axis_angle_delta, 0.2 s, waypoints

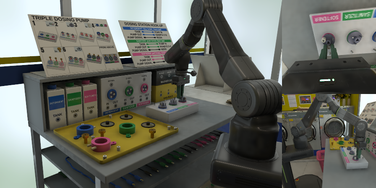R 441 -482 80, 0 0 -100, 35 94 0, 12. Base. Camera 93 826 418, 40 -88 -24, -91 -42 1

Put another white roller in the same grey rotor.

position: -0.1 0.0 -0.2; gripper: 2.6
base: 0.0 0.0 0.0
